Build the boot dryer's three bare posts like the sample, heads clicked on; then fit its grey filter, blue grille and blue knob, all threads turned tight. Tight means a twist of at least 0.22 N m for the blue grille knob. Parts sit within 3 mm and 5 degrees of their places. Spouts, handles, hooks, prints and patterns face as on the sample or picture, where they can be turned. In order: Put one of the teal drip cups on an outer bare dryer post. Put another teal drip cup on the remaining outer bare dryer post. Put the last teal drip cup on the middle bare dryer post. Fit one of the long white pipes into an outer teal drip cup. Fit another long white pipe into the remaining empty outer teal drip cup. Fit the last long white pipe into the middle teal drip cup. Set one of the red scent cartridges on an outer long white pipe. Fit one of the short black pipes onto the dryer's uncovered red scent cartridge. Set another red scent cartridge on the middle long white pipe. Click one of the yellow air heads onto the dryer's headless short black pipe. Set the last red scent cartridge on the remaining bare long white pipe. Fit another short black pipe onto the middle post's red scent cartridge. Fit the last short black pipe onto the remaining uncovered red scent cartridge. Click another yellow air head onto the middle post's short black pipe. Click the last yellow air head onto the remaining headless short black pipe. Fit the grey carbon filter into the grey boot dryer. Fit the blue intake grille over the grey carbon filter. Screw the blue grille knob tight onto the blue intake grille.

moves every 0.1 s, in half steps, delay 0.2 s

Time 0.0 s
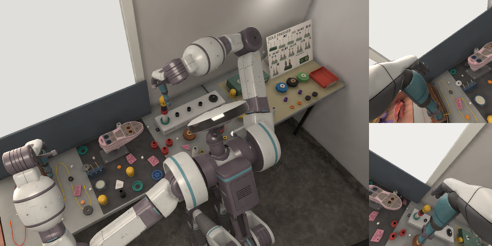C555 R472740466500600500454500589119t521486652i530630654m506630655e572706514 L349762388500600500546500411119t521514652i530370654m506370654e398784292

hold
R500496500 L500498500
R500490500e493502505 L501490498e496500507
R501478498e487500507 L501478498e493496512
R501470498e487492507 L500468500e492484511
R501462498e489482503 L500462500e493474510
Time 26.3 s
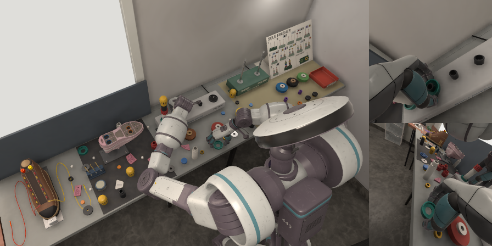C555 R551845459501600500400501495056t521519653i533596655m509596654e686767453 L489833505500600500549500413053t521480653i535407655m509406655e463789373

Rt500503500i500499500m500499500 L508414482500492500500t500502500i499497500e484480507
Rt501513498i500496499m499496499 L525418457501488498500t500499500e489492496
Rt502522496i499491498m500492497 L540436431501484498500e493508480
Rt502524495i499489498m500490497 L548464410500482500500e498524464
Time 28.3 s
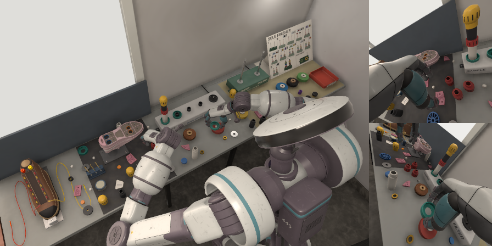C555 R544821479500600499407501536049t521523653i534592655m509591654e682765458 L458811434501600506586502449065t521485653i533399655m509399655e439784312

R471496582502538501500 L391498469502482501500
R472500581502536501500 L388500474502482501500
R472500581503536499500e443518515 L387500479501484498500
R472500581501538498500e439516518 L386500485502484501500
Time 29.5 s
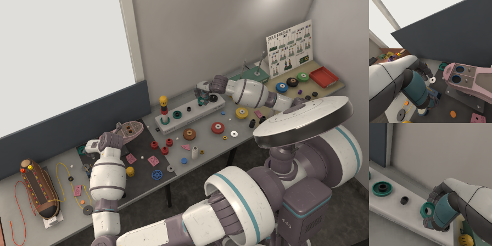C555 R528822525500600500451501587049t521523653i534592655m509591654e650775465 L387812423501600509599501484065t521485653i533399655m509399655e429768299

L399502548503484502500
L413504567502482501500
L426508584501482503500
L443528592501482503500
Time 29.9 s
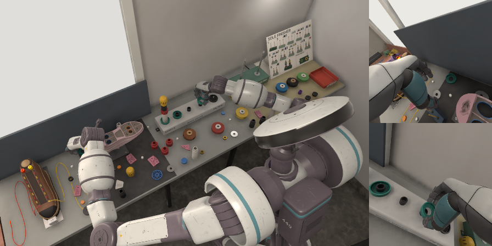C555 R528822526500600500451500587049t522522653i533592655m509591654e650776465 L365812429500599510600500496065t521485653i533399655m509399655e429769313

L455552585501482503500e522502621
L470578564502484504500e526506596
L481590540502486504500e529514570
L492582521e524518542
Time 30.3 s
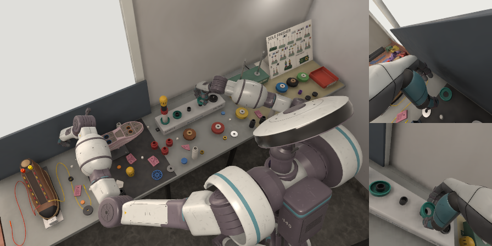C555 R528823526501600500451500587049t522522653i533592655m509591654e650776465 L351817446500599511600499509065t521484653i533399655m509399655e431770339

Rt501524495 L498560511501496503500
L502530504
hold
L502502501
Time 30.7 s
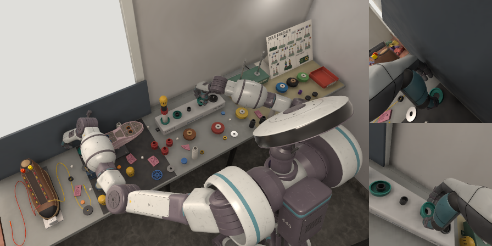C555 R528823526501600500451500587049t522522653i533592655m509591654e650776465 L348833451499599512599499516065t521484653i533399655m509399655e436772350

hold
L502504501
R497506501 L504512498
R495514501499500502500 L507524495
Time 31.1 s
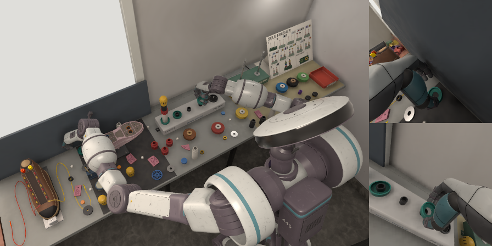C555 R528823526500600500451500587049t522522653i533592655m509591654e650776465 L349834452498599512599500516065t521484653i533399655m509399655e437773350

R493520500 L509540492
R496522500497500501500 L509548492
R496524500 L506544494
R498526499 L502530497
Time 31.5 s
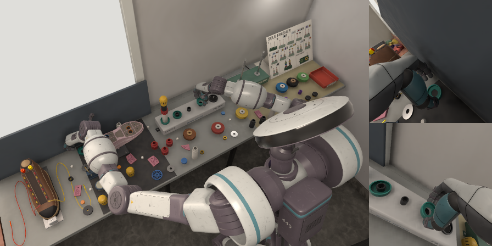C555 R527825527500600500451500587049t522522653i533592655m509591654e649777464 L350839451498599512599500516065t521484653i533399655m509399655e438775349

R500528500 L501516498
R500526500
Rt500524495 L500500500
R501506498
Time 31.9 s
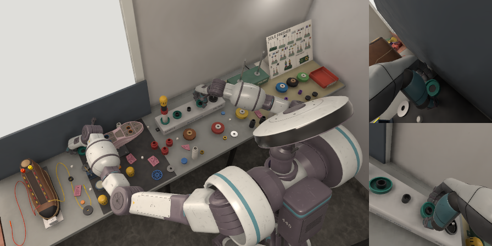C555 R526830527500600499451501587049t522522653i533592655m509591654e648779463 L351846450498599512599500516065t521484653i533399655m509399655e439777349

hold
R500504500
Lt500498500i500502500m500502500
Lt500495500i500505500m500505500
L499502502m500505500
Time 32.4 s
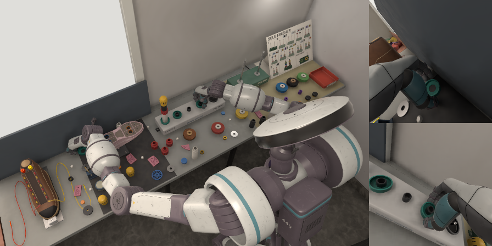C555 R526832526499600499451500587049t521522653i533592655m509591654e648779463 L351846450498599512599500516065t521484653i533399655m509399655e439777350

Lt500496500i500505500m500505500
Lt500496500i500505500m500505500
Lt500496500i500505500m500505500
L500500500t500501500i500506500m500505500
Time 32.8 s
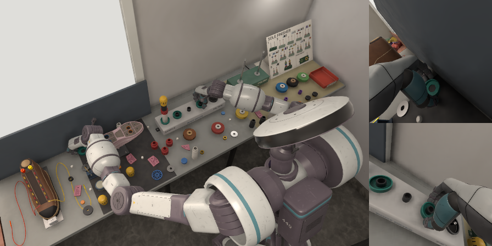C555 R526832526499600499451500587049t521522653i533592655m509591654e648779463 L351846450498599512599500516055t521480653i533404655m509404655e439777350

Lt500494499i500503499m500503499
Lt501479496i499508498m499508497
Lt503465492i499513497m499513496
Lt503464491i499516497m499515495
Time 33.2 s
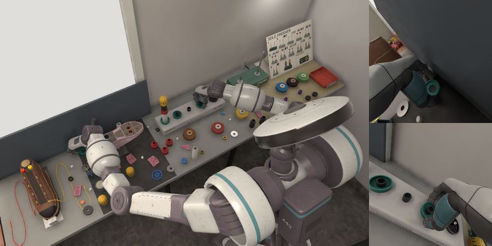C555 R526832526499600499451500587049t521522653i533592655m509591654e648779463 L351846450498599512599500516051t521480653i533409655m509409655e439777350

Lt503465491i498518496m500517495
Li498519496
hold
Lt504465491i498518496
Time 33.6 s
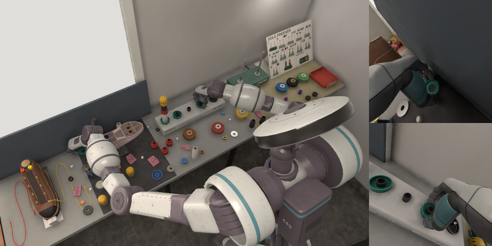C555 R526832526499600499451500587049t521522653i533592655m509591654e648779463 L351846450498599512599500516047t521476653i534408654m509408654e439777350

L500492500
L500482500
L500470500
L499460502
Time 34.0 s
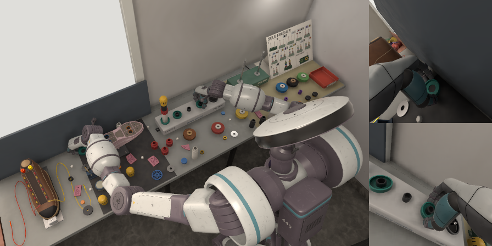C555 R526832526499600499451500587049t521522653i533592655m509591654e648779463 L351846450498599512599500516047t521477653i534409654m509409654e439777350

L499460502
L500468500
L500484500
hold
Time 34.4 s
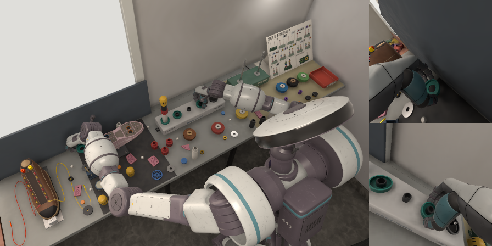C555 R526832526499600499451500587049t521522653i533592655m509591654e648779463 L351838450498599512599500516047t521477653i534409654m509409654e438776348

hold
hold
Rt501518497i499490498m500491498 L500478500500502500500e490490490
R500502500t500506499i500497499m500497499 L500454500500506500500e483484481
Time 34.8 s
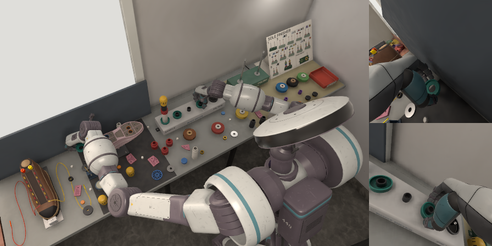C555 R526832526499600499451500587049t521522653i533592655m509591654e648779463 L351836450498599512599500516047t521477653i534409654m509409654e437775348

Rt500499500i500501500m500501500 L499422497500510500500e478476474
L503404495500514500500e474472469
Ri500501500m500501500 L505386491500516500500
R501498498t500500499i500501500m500501500 L507388483498516499500
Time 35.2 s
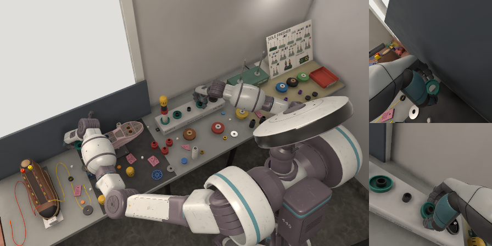C555 R526832527500600499451501587051t521521653i533593655m509592654e648779463 L351828450498599512599500512047t521477653i534409654m509409654e435773344

R500482500t500498500i500503500m500503500 L514398471499516497500
R503464499t500495500i500506500m500506500e507484511 L525416461501516498500
R517444498500502500500t500496500e521476512 L541450452501514498500t505464490
R538436494500504500500t500498500i500503500m500503500e539472509 L559480453498512499500
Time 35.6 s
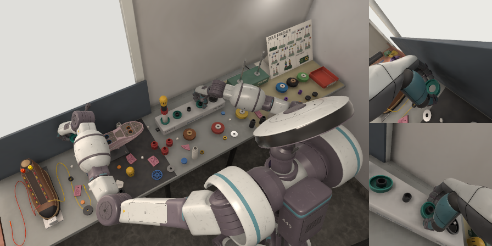C555 R526831526500600499451501587054t521520653i533595655m509594654e648779463 L353805447499599512600501501047t521477653i534409654m509409654e429766336

R568442491500506500500 L586498471498514499500
R594458485500506500500t500501500i500499500 L606500492499516497500e503510451
R611472483498506499500 L618502512499516497500e505512471
R615478485498508499500 L617500521499516497500e508514491
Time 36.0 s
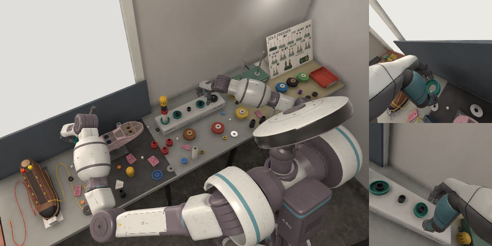C555 R533819525499600500453500588063t521516653i534600655m509599654e656773464 L364798438500599512600501491047t522477653i534409654m509409654e427766321

R615484485498508499500 L616504528499516497500e510518503
R616490484498508499500 L614504531499516497500e512520511
R616490484500508500500 L613504535499516497500e513522521
R617492482500506500500 L612502537498516499500e515522527
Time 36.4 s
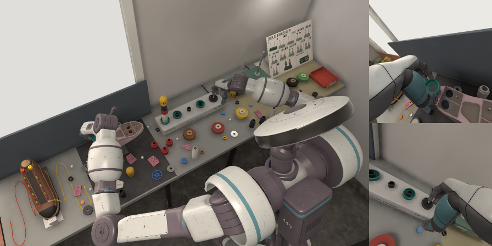C555 R557814522499600500458500591062t521517653i534599655m509599654e677766459 L388798442501599512598501480047t522477653i534409654m509409654e429769317

R617494482498506499500 L612502537498518499500e517522531
R616492484498508499500 L612500537498518499500e518522533
R614492483498508499500 L611502536499516497500e518522536
R614494483498508499500 L609504535499516497500
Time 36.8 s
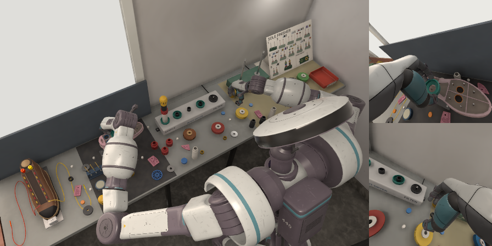C555 R581812518500600500462500593062t521517653i534599655m509599654e699753451 L412798449503599511595501468047t522477653i534409654m509409654e432774322

R614492483500508500500 L611500536500516500500
R616494484500508500500 L611500536500516500500
R615498481498506499500 L612502534498516499500e524522551
R614502483498506499500 L609500535498516499500e523518552
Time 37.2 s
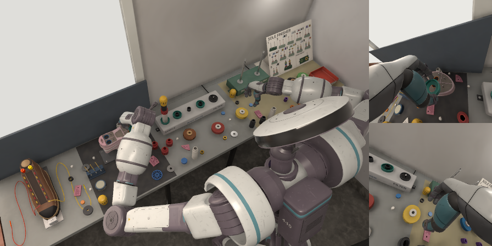C555 R604810514500600500468500595062t521517653i534599655m509599654e716732441 L434798456504599511591501458047t522476653i534409654m509409654e436779330

R611510483498506499500 L611500536501518498500e527518553
R601518485500506500500 L610500538501518498500e533520556
R574530487 L611502536498516499500e536518558
R543536493 L611500536498516499500e538518561
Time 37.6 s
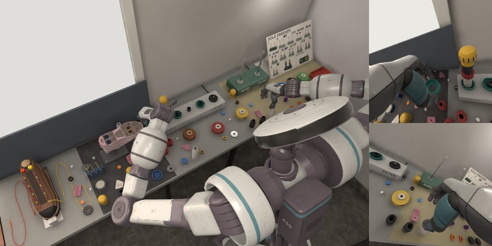C555 R628811511500600500472500596062t521517653i534599655m509599654e725705433 L458798464506599510585500447047t522477653i534409654m509409654e441783341

R519526499 L609500540501516498500e538516561
R506512501498502499500 L609502542501516498500e542516563
L607500543500516500500e544510567
R498496499500500500500 L606498545500518500500e548506569
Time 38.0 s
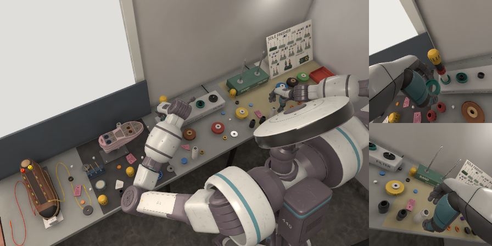C555 R639817509500600500473500596062t521517653i534599655m509599654e726697431 L481799471507599509578500438047t522477653i534409654m509409654e449787353

R501500498 L603500553498518499500e551504568
L598500561501516498500e553500572
L583498573501516498500e549492572
L563504583501516498500e543488569
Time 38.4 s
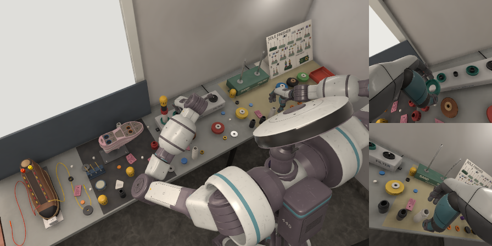C555 R639817509500600500474500597062t521517653i534599655m509599654e726697431 L503799481508599507570500428047t522477653i534409654m509409654e459789368

L521502591501516498500e527478557
L484510592501514498500e511474541
L459532587503514499500e500478523
L455558578503516499500
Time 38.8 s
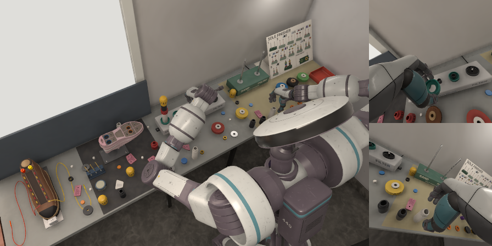C555 R639817509500600500474500597062t521517653i534599655m509599654e726697431 L516799498509599506561499421047t522477653i534409654m509409654e468786382

L464586555503516499500
L474596533503512499500
L487586515503508499500
L493562505
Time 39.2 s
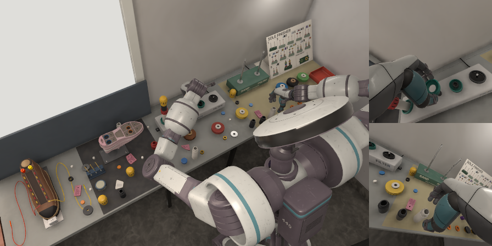C555 R639817509500600500474500597062t521517653i534599655m509599654e726697431 L509809513510599504552498415047t522476653i534409654m509409654e469783386

L496532500
R500500500
L498500499
Le496496500
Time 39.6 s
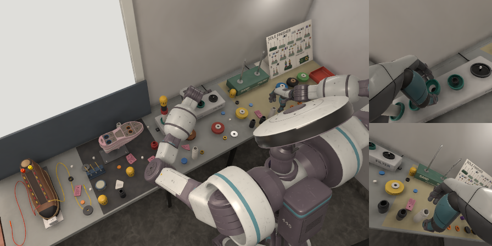C555 R639817509500600500474500597062t521517653i534599655m509599654e726697431 L507823515511599505549499413047t522477653i534409654m509409654e471787383

hold
hold
Rt500502500i500498500m500498500 L497510501
Rt500505500i500495500m500495500 L497520501
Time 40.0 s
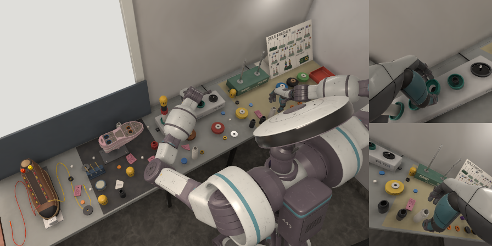C555 R639817509500600500474500597062t521517653i534599655m509599654e726697431 L507823515511599505549499413047t522477653i534409654m509409654e470786383

Ri500495500 L497524501
R500502500t500504500i500495500m500495500 L497524501501500503500
R499516502t500504500i500495500m500495500 L498524499
R499534502 L501526498
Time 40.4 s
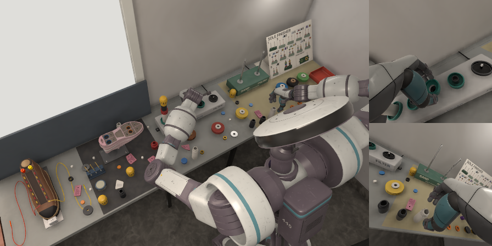C555 R639817509500600500474500597054t521521653i533595655m509595654e726698431 L507826515511599505549499413047t522477653i534409654m509409654e471787383

R499556502t500503500 L500526500
R499568502t500503500i500498500m500498500 L499524502
R499562502t501511499i500494499m500495499 L500514500
R500542500t500501500i501500500m500499500 L500506500
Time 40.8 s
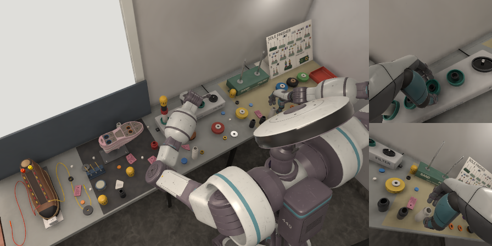C555 R639823509500600500474500597046t521524653i533590655m509590654e726703432 L507831515510599505549500413047t522477653i534409654m509409654e472789382

R500520500i500502500m500501500
hold
hold
R500500500
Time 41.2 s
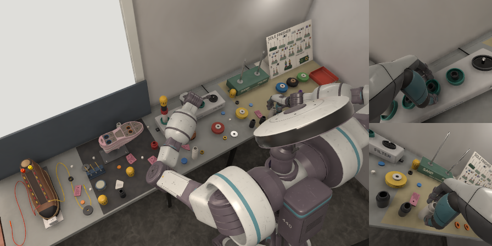C555 R639832509500600500474500597040t522528653i534588655m509588654e725711434 L507833515510599505549500413047t523477653i534409654m509409654e472789381

Rt500501500i500498500m500499500 Lt502473494i498514497m500512497
Rt500505500i500495500m500495500 L500502500t500491499i499505499m500504499
R499502502 L500500500t500501500i500499500m500499500
Rt500504500i500495500m500495500
Rt500503500i500495500m500495500 Li500499500
